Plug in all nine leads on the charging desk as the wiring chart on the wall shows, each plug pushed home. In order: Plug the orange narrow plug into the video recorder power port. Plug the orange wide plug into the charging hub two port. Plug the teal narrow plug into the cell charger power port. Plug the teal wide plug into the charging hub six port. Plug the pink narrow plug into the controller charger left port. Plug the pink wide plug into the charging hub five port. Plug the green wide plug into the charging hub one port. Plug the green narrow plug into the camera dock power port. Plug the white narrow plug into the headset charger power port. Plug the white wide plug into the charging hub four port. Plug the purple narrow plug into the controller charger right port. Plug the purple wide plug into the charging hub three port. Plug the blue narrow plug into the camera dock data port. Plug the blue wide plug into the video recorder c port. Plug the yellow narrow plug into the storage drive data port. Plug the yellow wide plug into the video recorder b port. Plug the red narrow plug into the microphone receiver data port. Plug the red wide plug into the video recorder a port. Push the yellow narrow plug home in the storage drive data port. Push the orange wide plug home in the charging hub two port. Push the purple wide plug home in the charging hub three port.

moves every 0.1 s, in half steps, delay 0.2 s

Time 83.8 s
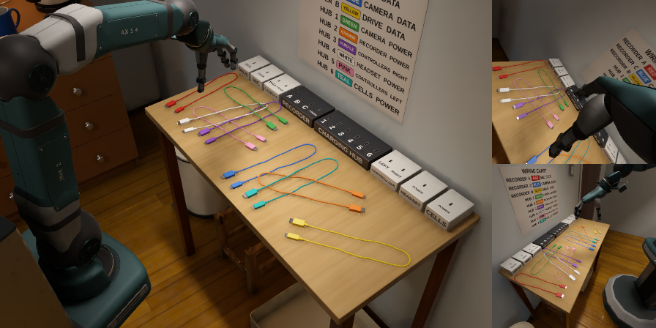C543 R474656499499600500555500583096t515488623i521606624m504606625e414587399

hold
Rm500498500
Ri498500500m500481499
Ri496500500m500456485
Ri495500500m501445462
Rm502458456
Ri498500500m502482469
Rm501496487
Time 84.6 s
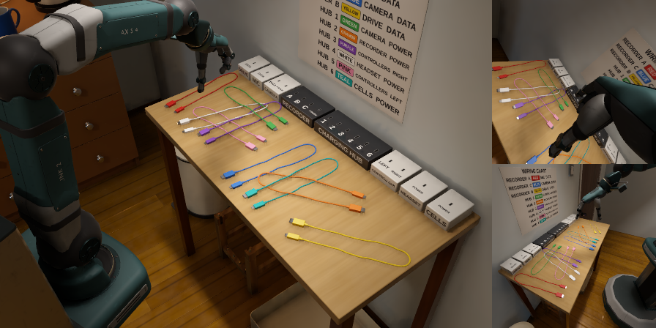C543 R474656499499600500555500583073t515488623i516605624m505548592e414587399

Rm500499494
Rm500500495
R500498500
R500490500e500490500
R500478500e500478500
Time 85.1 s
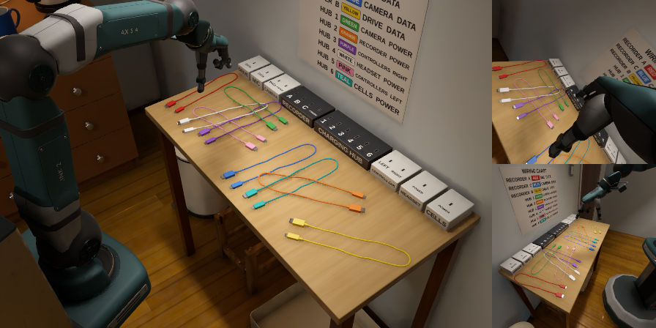C543 R474656499499600500555500583072t515488623i516605624m506544575e414587399

R500468500e500466500
R500460500e500460500
R500452500e500458500
R500450500e498458499
R500452500e498458499
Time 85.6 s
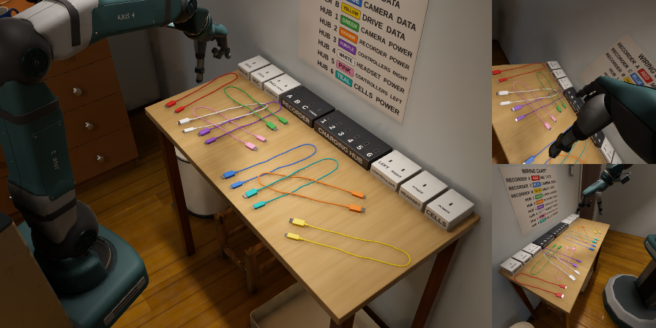C543 R474647499499600500555500583072t515488623i516605624m506544574e414578399

R500456500e500458500
R500456500e500458500
R500456500e500458500
R500460500e500458500
R500460500e500458500
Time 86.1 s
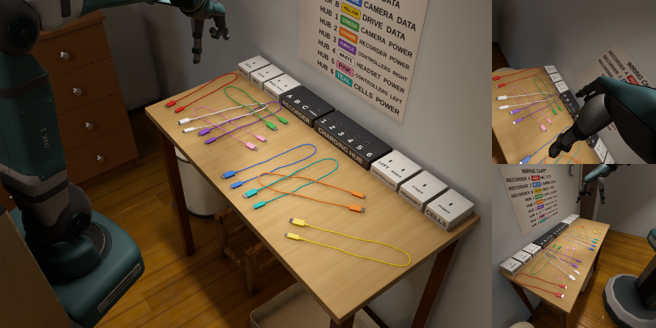C543 R474634499499600500555500583072t515488623i516605624m506544574e414567399

R500460500e500458500
R500458500e500458500
R500460500e500458500
R500458500e500458500
R501458498e500458500
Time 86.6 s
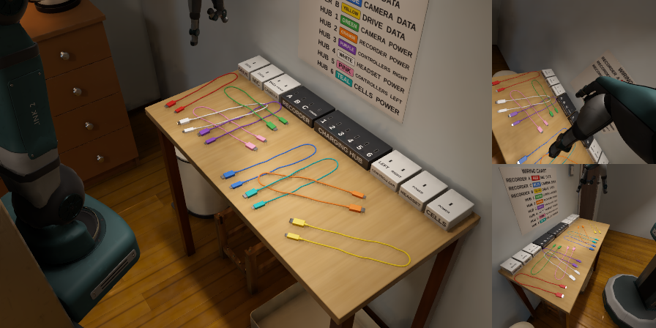C543 R474624499499600500555500583072t515488623i516605624m506544574e414556399

R501458498e500458500
R500458500e500458500
R500456500e500458500
R500458500e500458500
R500460500e500458500
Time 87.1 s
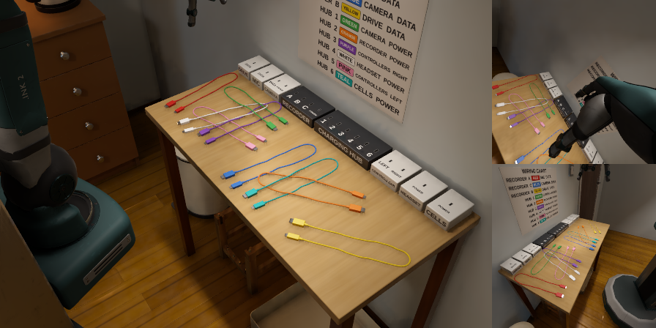C543 R474612499499600500555500583072t515488623i516605624m506544574e414544399

R500460500e502458501
R500464500e502458501
R500472500e501460503
R500482500e501472503
hold
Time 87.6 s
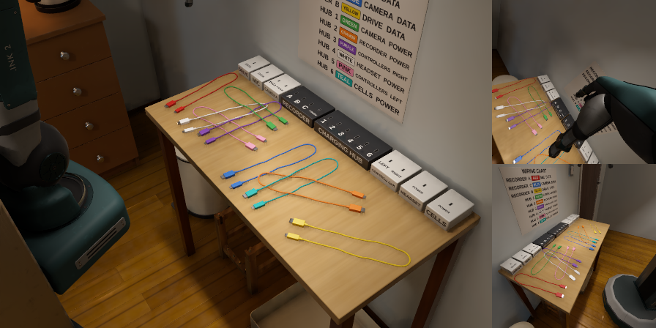C543 R474602499500600500555500583072t515488623i516605624m506544574e414533399

hold
hold
hold
hold
R466528499500494500500t500505501i499495501
R433556496500486500500t500512501i499489501
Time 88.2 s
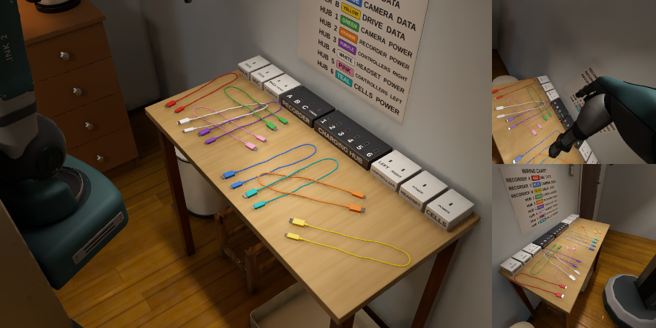C543 R474601499499600500555500583072t515488623i516605624m506544574e414532399

R417568495500484500500t500513501i500487501
R416570497500484500500t500512498i500487494
R418570498500482500500t500511493i500487488
R416570497500482500500t500513484i501488483
R413570498500482500500t500510485i501490488
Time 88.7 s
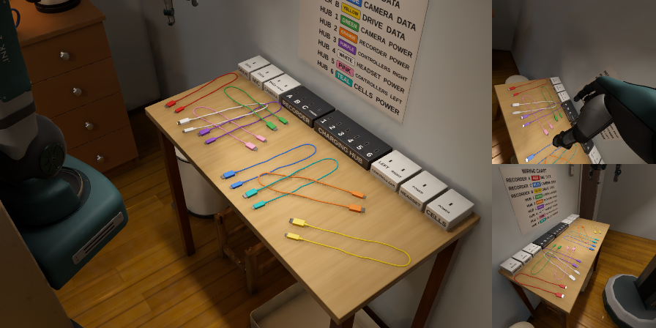C543 R456617497500600500545500590047t515504623i515587622m506544574e411531396

R413570498499480502500t501510489i501492494
R413570498499480502500t500504496i500497499
R413570498500480500500t500503498i500497500
R413568498502480501500
R413570498502478501500t501504499i501495499m500500498
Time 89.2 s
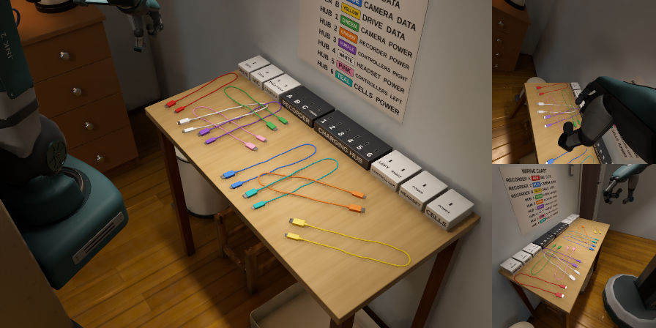C543 R435636496500600500528500596026t516518607i516574608m506544574e410532399

R413570498500478500500t500501500i500498500m500499500
R411570497499478502500t501504499i501496498m500500498
R410570499499478502500t500501500i500502500m500500501
R411570497502478501500
R411570497502478501500
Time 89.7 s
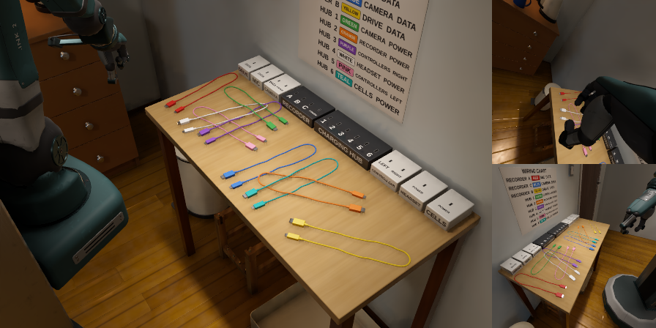C543 R413655495500600500508500600019t517522606i517569607m506544573e410534412

R411570497499478502500
R411570497499478502500
R411570497502478501500
R411570497502476501500
R416566497500478500500
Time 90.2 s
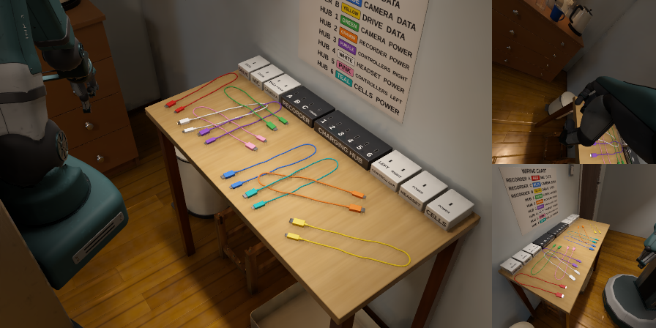C543 R391673494500600499487501599021t516522606i517572607m506544574e402542431

R445542498
R476514498501496503500
R494500499
hold
R497500501500500500500
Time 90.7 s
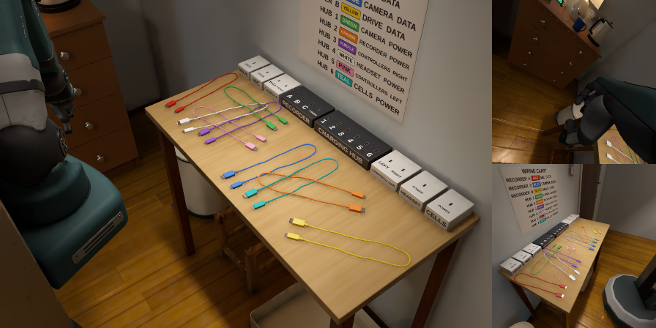C543 R378684493500600500475500597021t516522606i517572607m506544574e396548440

hold
hold
R499498502
hold
hold
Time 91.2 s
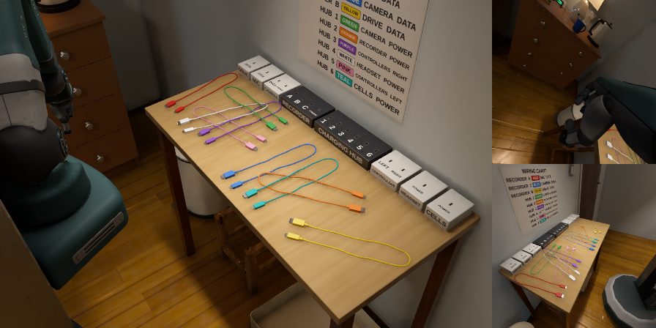C543 R378684493500600500475500597021t516522606i517572607m506544574e395548440

hold
B500500499
B501500495
B502500489
B503500482
B503500476
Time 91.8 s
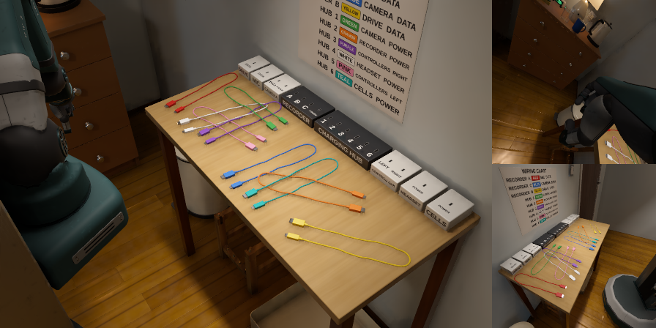C543 R379684494500600500476500597021t516522606i517572607m506544574e397548440

B504500470
B505500465
R502500501 B506500460
B507500455
B507500450
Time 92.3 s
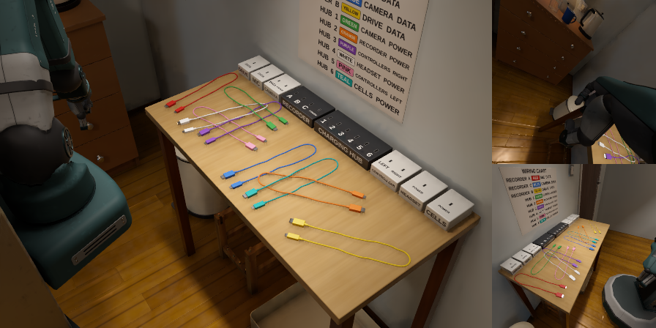C543 R392684497500600500486500599021t516522606i517572607m506544574e405548442

B508500444
R501500498 B509499440
R502500499 B510499436
B510499433
B510499429
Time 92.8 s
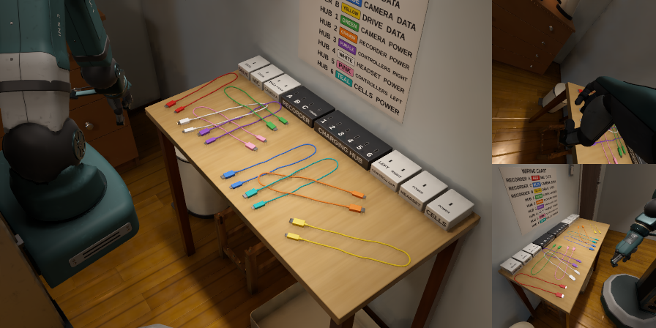C543 R419684499500600500506500600021t516522606i517572607m506544574e421548443

B511499425
B511499423
B512499420
B512499417
B513499416
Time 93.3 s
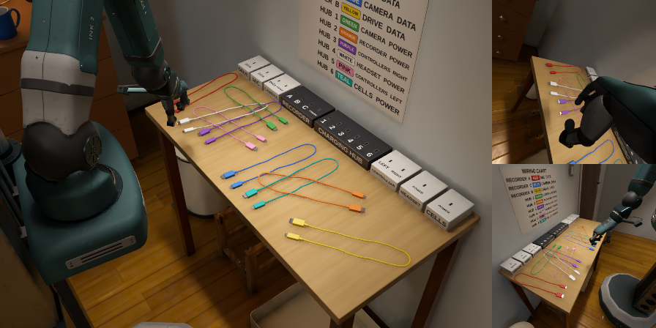C543 R455684494500600500533500594021t516522606i517572607m506544574e442548439

B513499414
B513499414
B512499413
B512499413
B513499413
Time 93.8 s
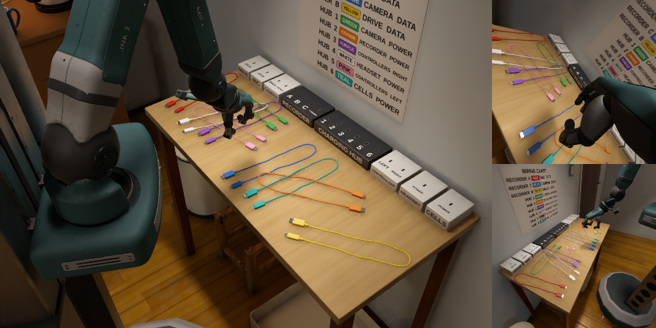C543 R493684476500600500561500579021t516522606i517572607m506544574e464548427

B513499414
R502500499 B513499415
B512499417
B512499419
B511499420
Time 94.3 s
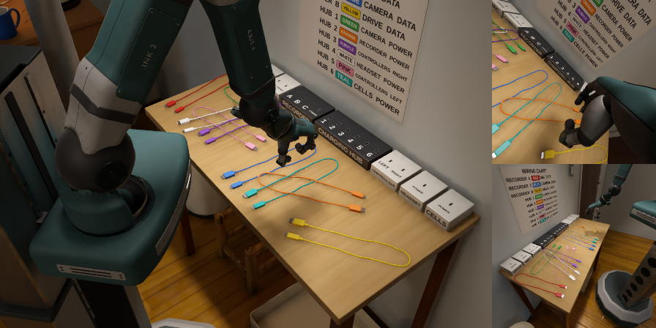C543 R524684446500600500583500556021t516522606i517572607m506544574e481548410

B511499424
B511499427
B511499430
B510499433
B509499438
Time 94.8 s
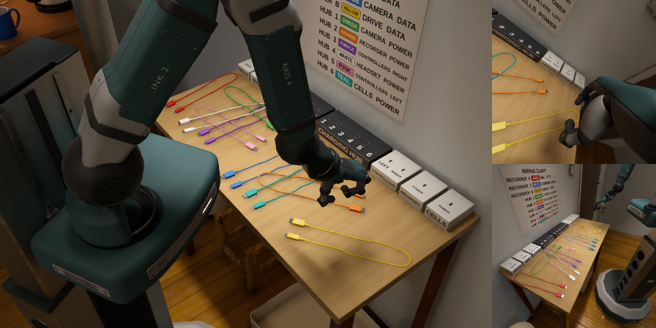C543 R542684412500600500596500530021t516522606i517572607m506544574e490548390

B508499442
B508499447
R500500500 B507499452
B506499457
B505499462
